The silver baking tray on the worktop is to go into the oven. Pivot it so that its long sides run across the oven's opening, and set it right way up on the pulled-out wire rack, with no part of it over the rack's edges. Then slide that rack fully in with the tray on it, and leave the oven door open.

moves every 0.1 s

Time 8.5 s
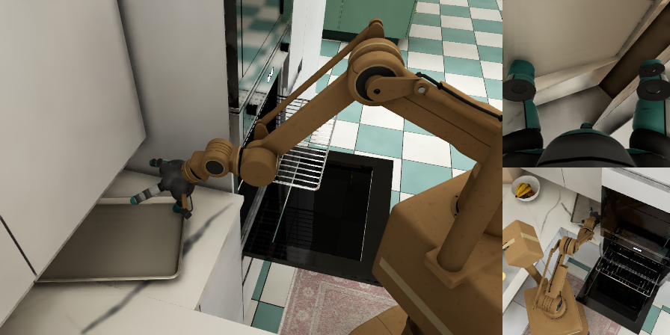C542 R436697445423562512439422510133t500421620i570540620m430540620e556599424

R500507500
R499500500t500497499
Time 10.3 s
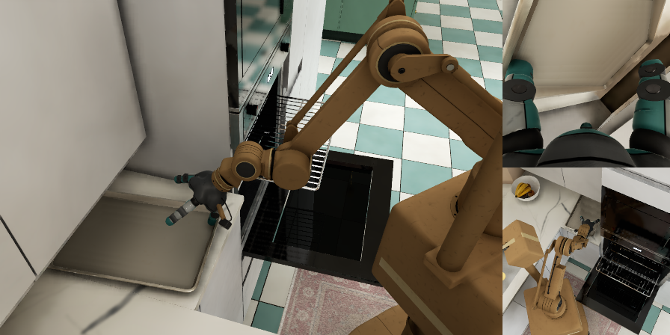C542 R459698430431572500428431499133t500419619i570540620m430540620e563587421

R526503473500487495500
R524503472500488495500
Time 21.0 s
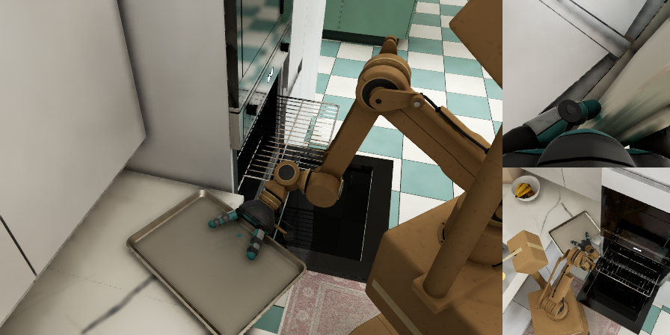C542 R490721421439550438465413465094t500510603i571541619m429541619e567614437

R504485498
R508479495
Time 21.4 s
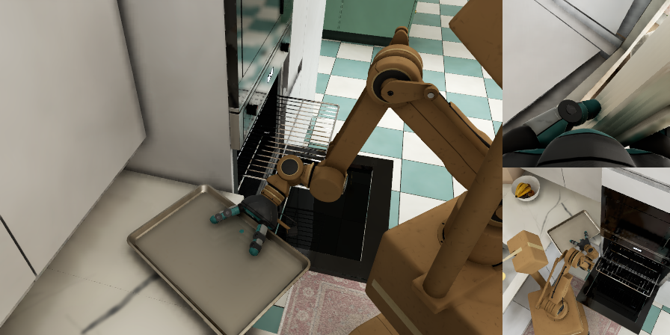C542 R492714419439550439464414465094t500510603i570541619m430541619e571607435

R509487494
R505494497
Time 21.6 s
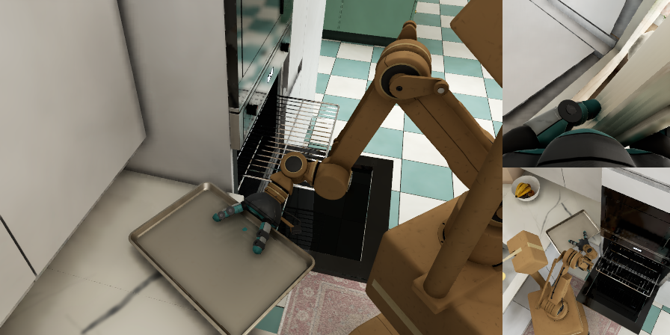C542 R494711418439550439464413465094t500510603i570541619m430541619e573604434

hold
hold
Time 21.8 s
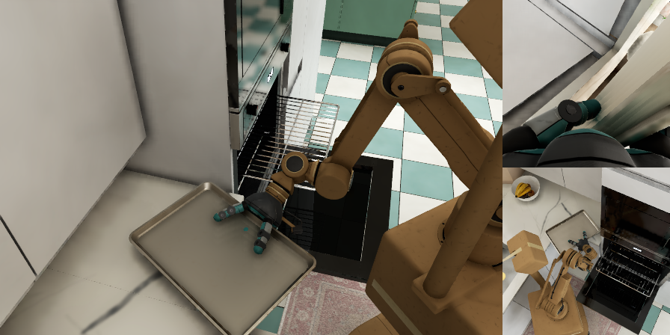C542 R494711417439550439464413465094t500510603i570541619m430541619e574603433

R508494500499499501500
R516489500
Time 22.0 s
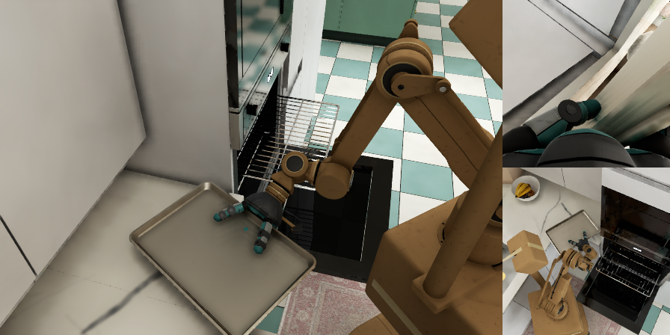C542 R494711417439550438464413465093t500510603i570541619m430541619e574603433

R526483499500498501500
R533479499501497500500
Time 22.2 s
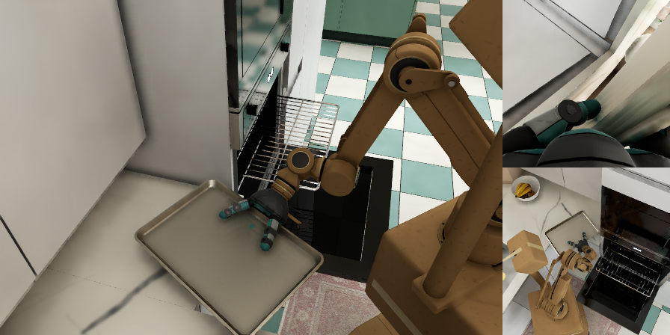C542 R499707417440551438464414463093t500510603i570541619m430541619e578599433

R540474499501496499500
R545471500501495498500
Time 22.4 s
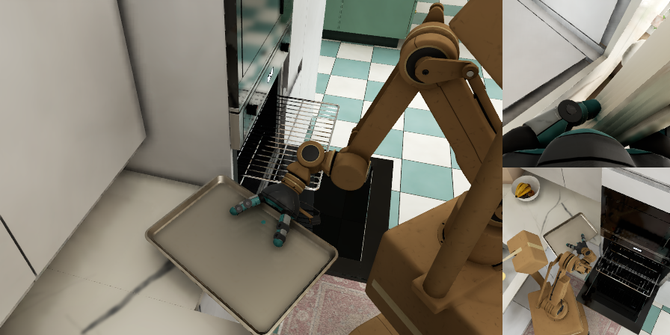C542 R507702417443553438464415461093t500510603i570541619m430541619e585593431

R547470500502496498500
R548471502502497499500
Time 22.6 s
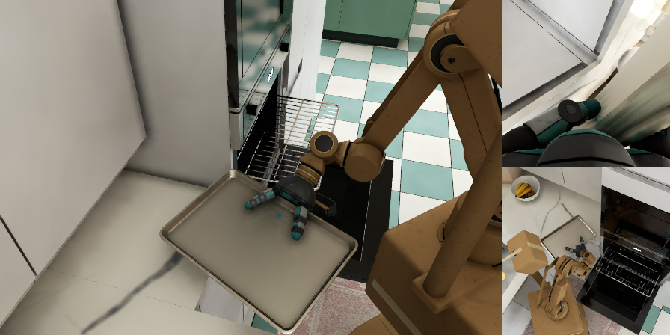C542 R517696417446556437463417458093t500510603i570541619m430541619e595586429

R548474505501499500500
R548477508499502500500
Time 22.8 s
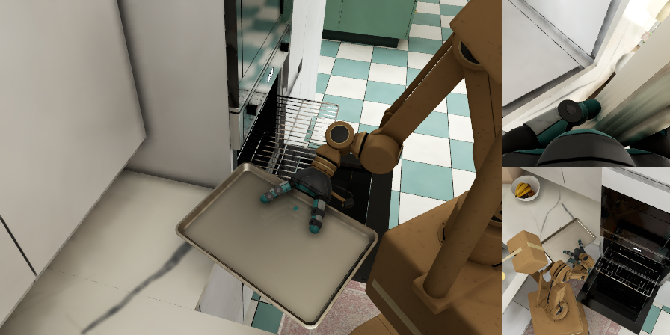C542 R527690418447558438463419455093t500510603i570541619m430541619e605581426

R548481512498506501500
R548484516498509502500
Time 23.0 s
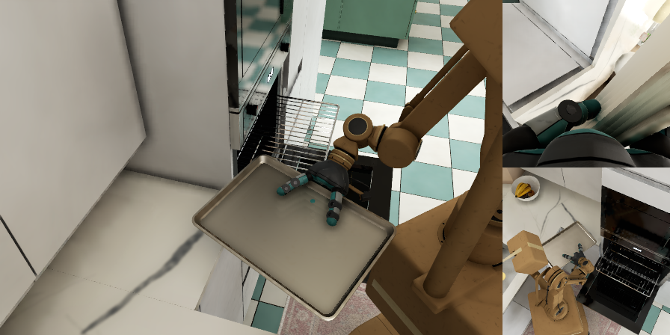C542 R534687419446558439461419456093t500510603i570541619m430541619e615577423

R548487521497511503500
R548490525497514504500
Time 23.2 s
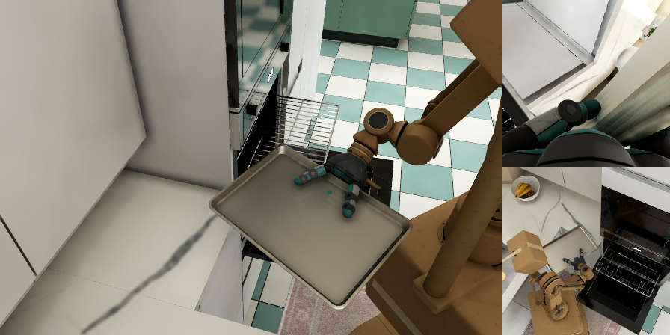C542 R547683424440557444459418461093t500510603i570541619m430541619e624575420

R545494528496516504500
R542496531496517503500
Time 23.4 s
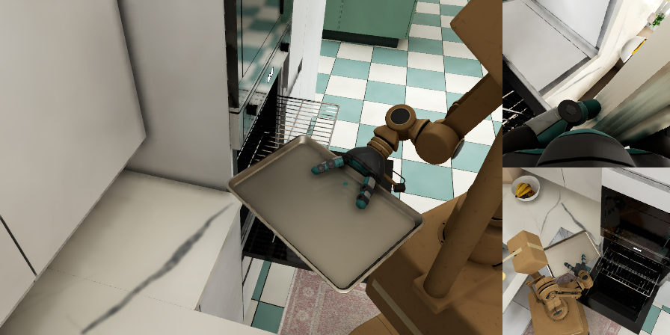C542 R556682430433554450457416467093t500510603i570541619m430541619e630574417

R536498535497517502500e509498498
R530500539498517502500e504498504
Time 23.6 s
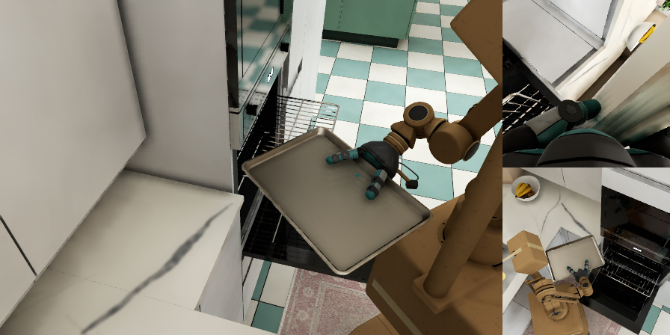C542 R563682435428553456454415472093t500510603i570541619m430541619e633574415

R523502543498517501500e500500511
R518504547499517499500
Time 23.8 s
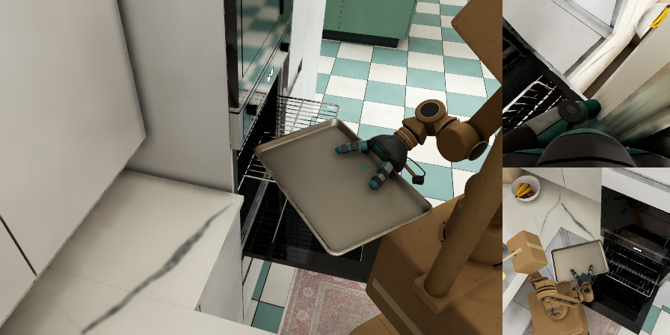C542 R569682446422552466451415480093t500510603i570541619m430541619e633574417

R512506550499516498500
R508506553500516498500
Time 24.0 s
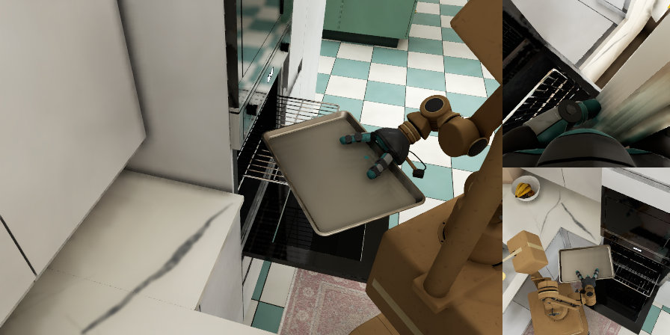C542 R572683456420554475447416487093t500510603i570541619m430541619e633574420

R504507556500516497500
R503508556500517497500
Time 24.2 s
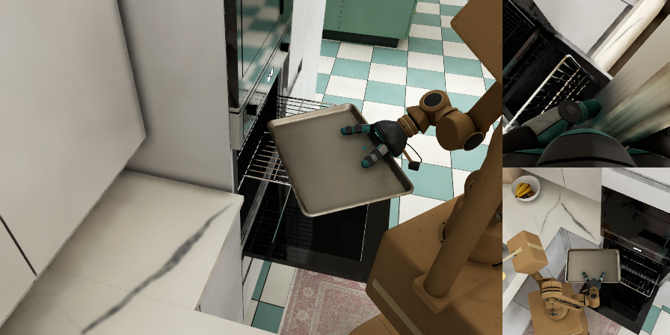C542 R573684467419557484444418492093t500510603i570541619m430541619e632575425

R503508555500517497500
R503508556500517497500
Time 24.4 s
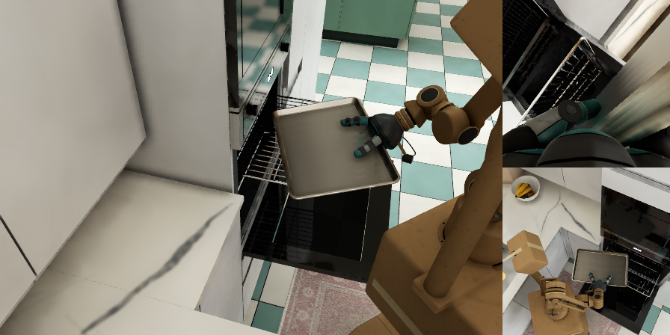C542 R574686479420559494441420499093t500510603i570541619m430541619e631576429

R503508556501516497500
R503508555501516497500
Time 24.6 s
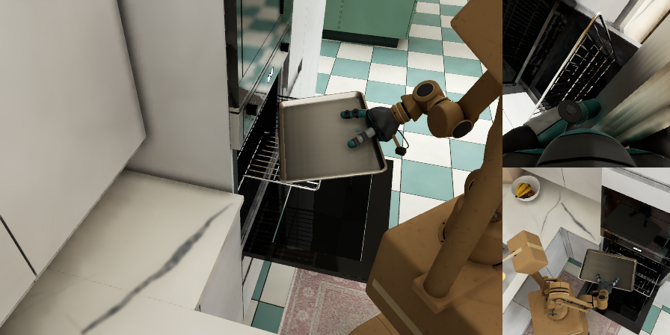C542 R574688490422562503438422506093t500510603i570541619m430541619e631577433

R500508553501515498500
R496508548501514498500
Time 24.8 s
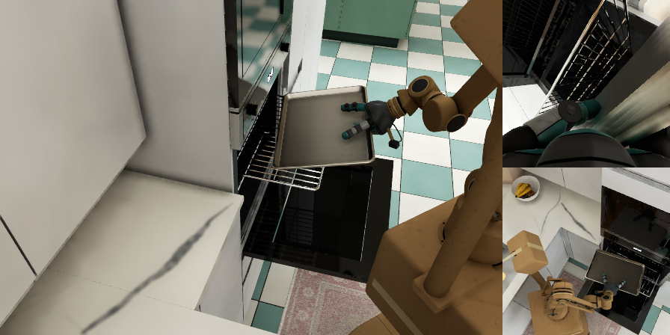C542 R575690501424564511437423513093t500510603i570540619m430541619e630578438

R489509539501511499500
R483509529501508501500
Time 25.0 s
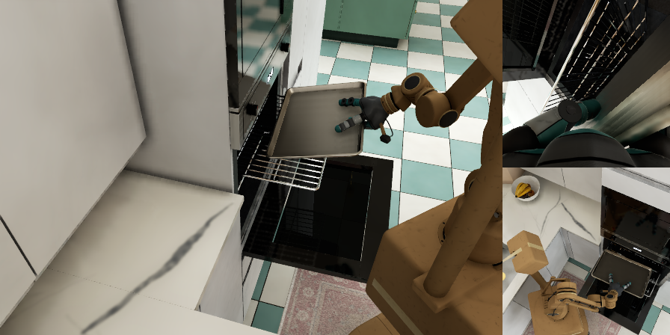C542 R573692510427566517436425518093t500510603i570540619m430541619e628580442

R477510521
R473511517502503503500
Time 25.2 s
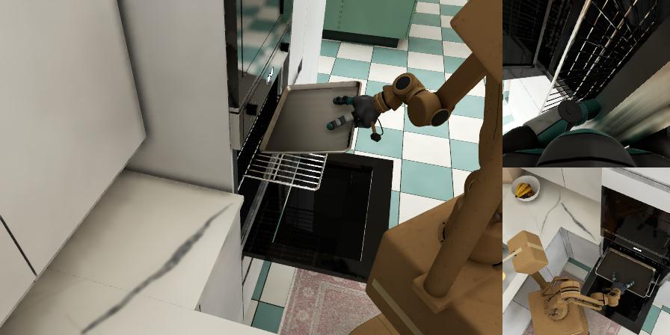C542 R568694515428566520437425520093t500510603i570540619m430541619e625582447

R469512514
R466512512501501504500
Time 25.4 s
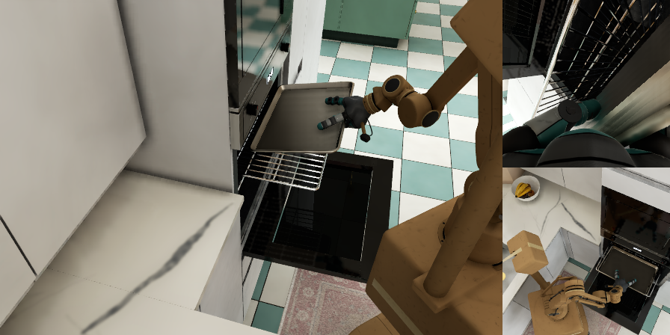C542 R561697518427565522438424520093t500510603i570540619m430541619e621585451

R466511510501500504500
R468510509
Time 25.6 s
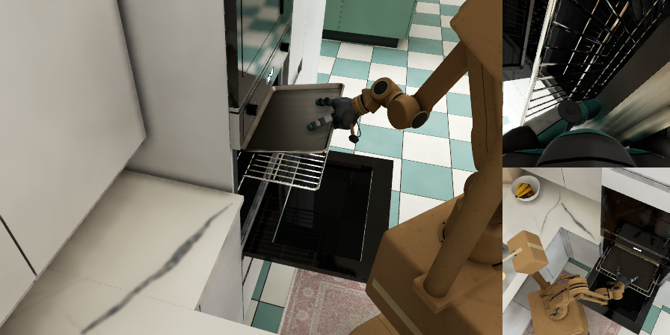C542 R554699520427564522439423520093t500510603i570540619m430541619e617588454

R471508508501500501500
R474506507500500499500
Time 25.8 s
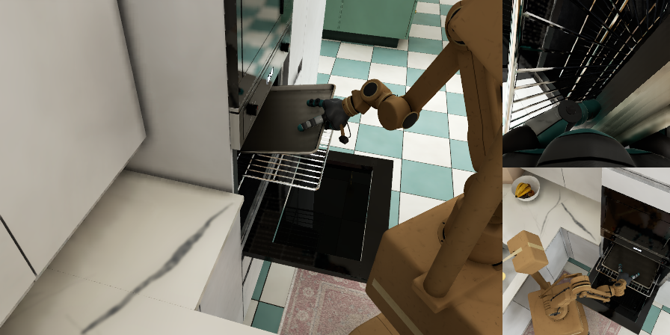C542 R548701522427565522438424520093t500510603i570540619m430541619e614590457

R477504506499500498500
R480503506499500497500
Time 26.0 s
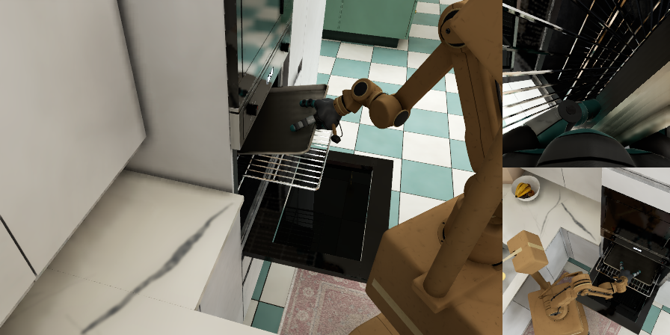C542 R542703524429567521436426521093t500510603i570540619m430541619e611591457

R485502504500500498500
R490503502500500499500
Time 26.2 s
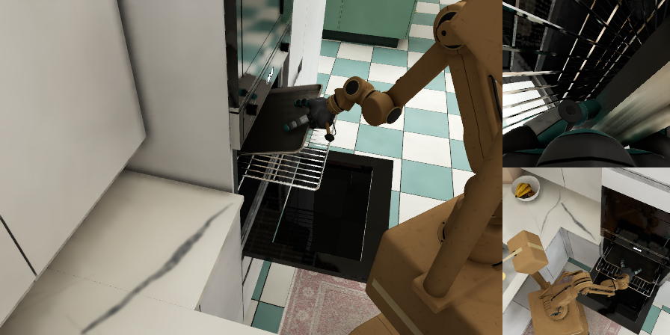C542 R539703525431570520434428521093t500510603i570540619m430541619e609592457

hold
hold
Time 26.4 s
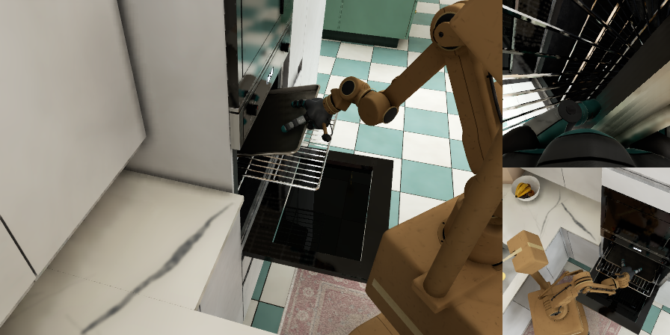C542 R537704525432571520433429522093t500510603i570540619m430541619e608593458

hold
hold
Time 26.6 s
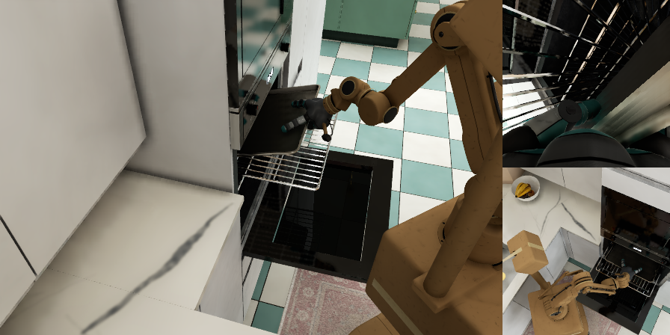C542 R538704525432571520433429521093t500510603i570540619m430541619e608593458

R501499499501500503500
Rt500495506
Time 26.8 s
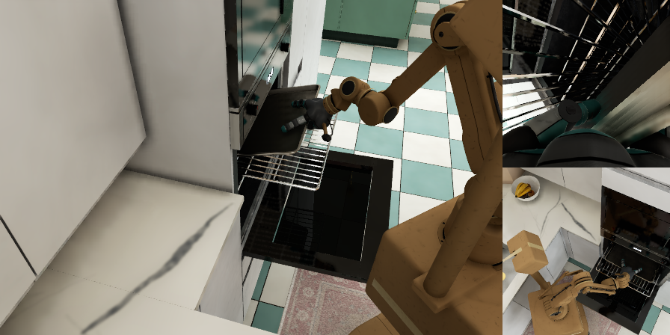C542 R537704525432570520433429521093t500510603i570540619m430541619e608593458

Rt500478517
R502498499501500502500t500488509
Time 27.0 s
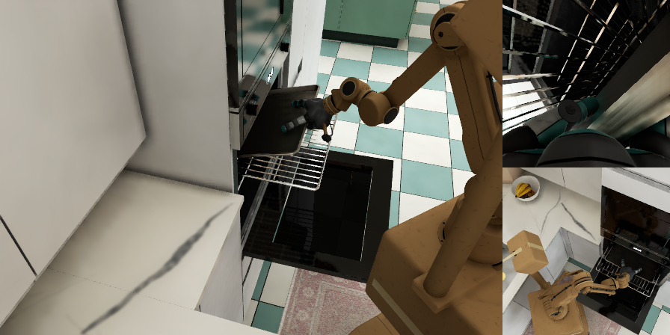C542 R537704525431569521434428521088t500504610i569540620m431540620e608593458

R501500500501500500500t500490505
R500501500500500499500t500489503
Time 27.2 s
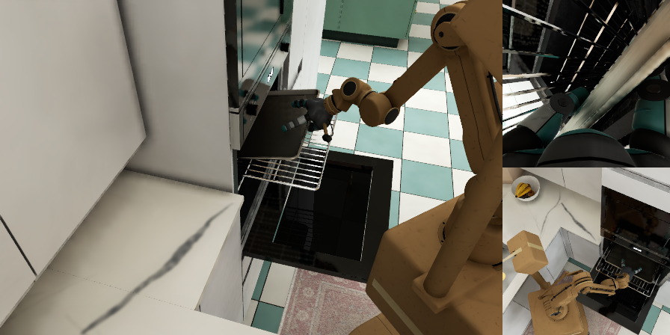C542 R538704526431569521434428521090t500493617i569540620m431540620e608593458

Rt500489502
Rt500489501
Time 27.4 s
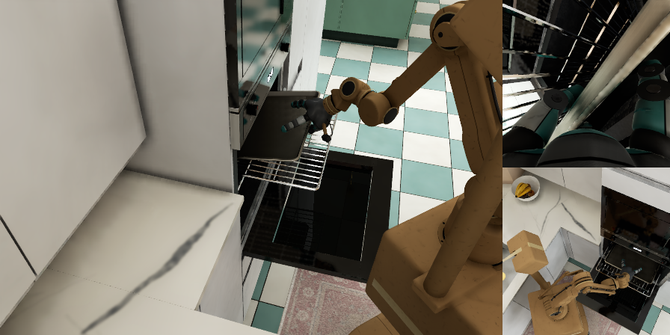C542 R537704526431570521433428521093t500487619i569540620m431540620e608593458

Rt500488500
Rt500488499
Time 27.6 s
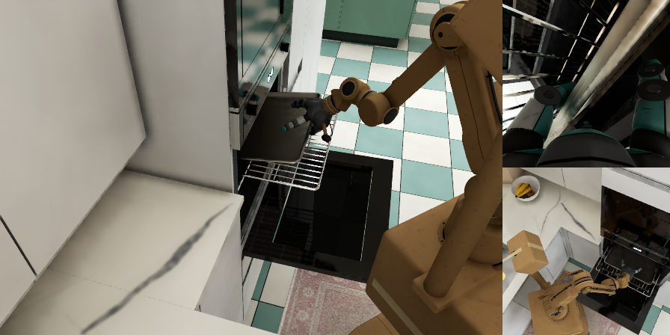C542 R537704526431570521434428521100t500478620i569540620m431540620e608593458

Rt500489498
Rt500489496
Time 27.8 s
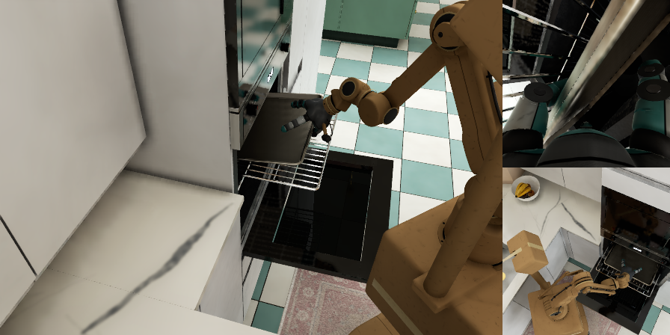C542 R537704526431570521434428521105t500469620i569540620m431540620e608593458

Rt500489495
Rt500488495
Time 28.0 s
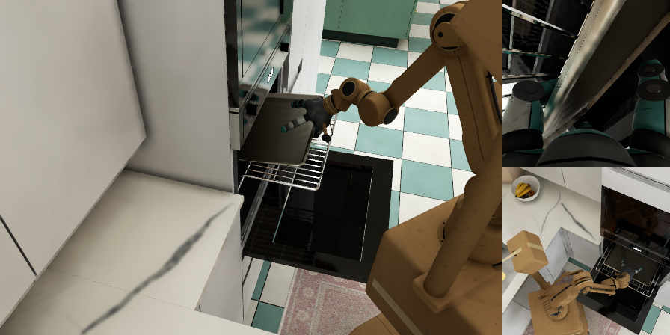C542 R537704526431569521434428521110t500463617i569540620m431540620e608593458

Rt500486498
R501500499499500497500t500489503
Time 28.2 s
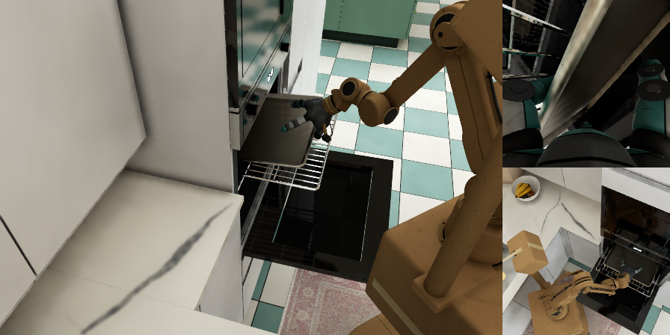C542 R537704526431569521434428521115t500455615i569540620m431540620e608593458

R500501499498500494500t500494505
R500502499498500491500
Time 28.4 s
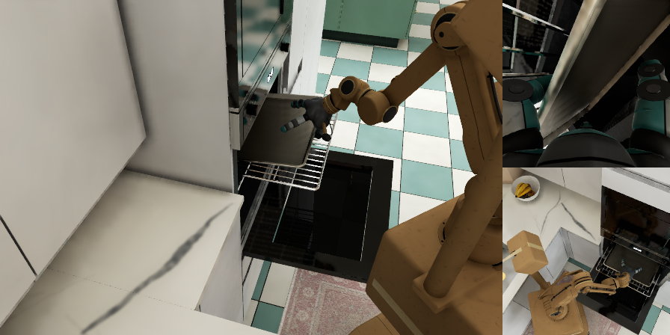C542 R537704526434572520431431522116t500454617i569540620m431540620e608592457

R499503500497500489500
R499504500496500488500
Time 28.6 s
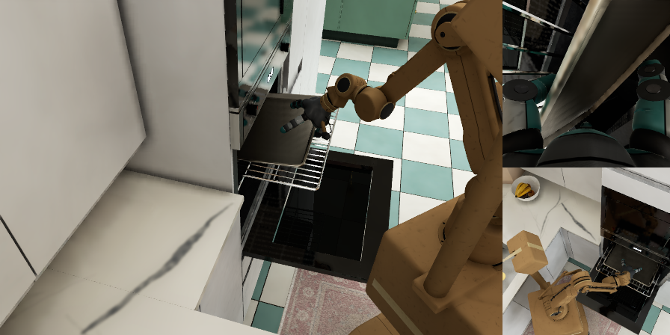C542 R537704526439577519426437523115t500455619i569540620m431540620e607592456

R500504500496500488500
R502504499497500489500
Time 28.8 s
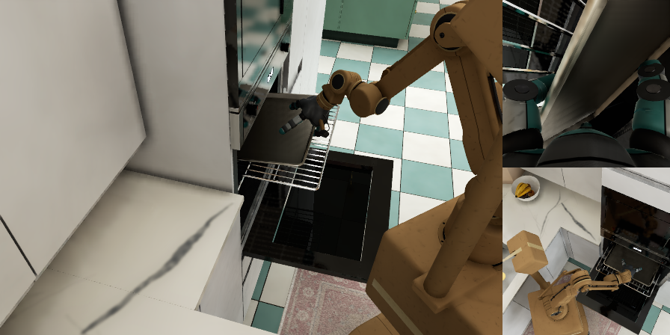C542 R537705526446583516421444525115t500455619i569540620m431540620e607592455

R504503498497500490500
R507502497498500492500
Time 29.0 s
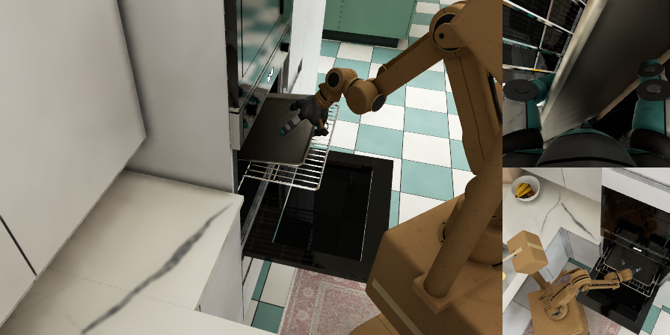C542 R538705525452587514417450526115t500454619i569540620m431540620e606592455

R511500496499500495500
R513498496499500497500
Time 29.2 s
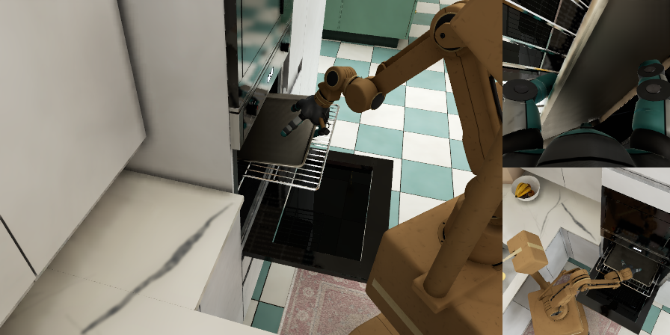C542 R540705525456589514415454526117t500452620i569540620m431540620e607591454

R513497496
R509498497t500498500
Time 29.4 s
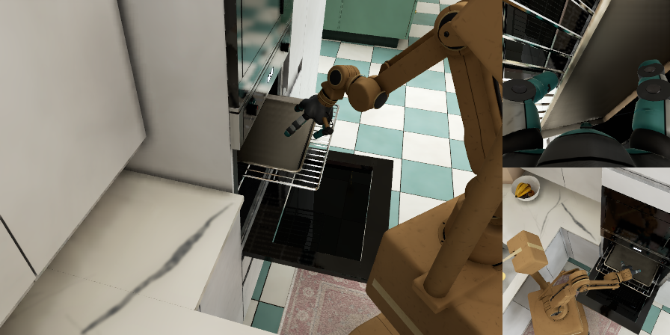C542 R542704524457589513415455527119t500449620i569540620m431540620e608590453

hold
hold
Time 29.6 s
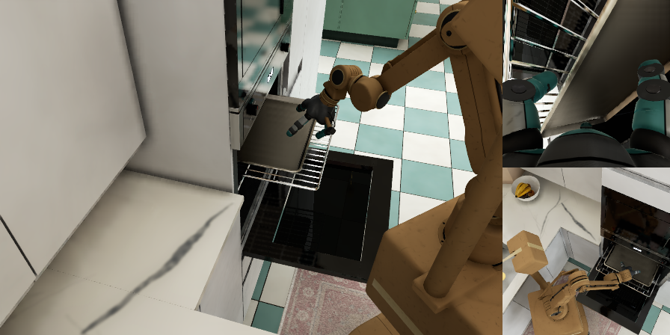C542 R543704524457589513415455527119t500448620i569540620m431540620e608589453

hold
hold
R502500499t500501500
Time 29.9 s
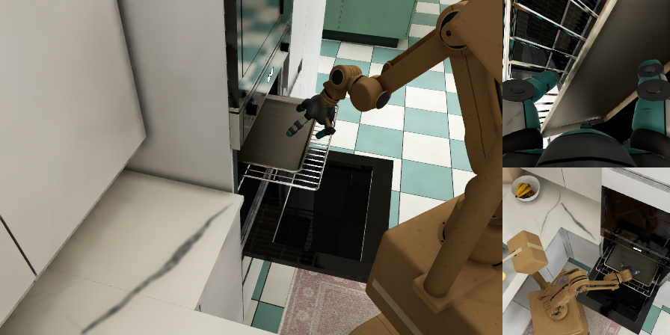C542 R543704524457589513415455527120t500448620i569540620m431540620e608589453

R508497497t500504500i497498500m503498500
R515495495t500505500m504498500
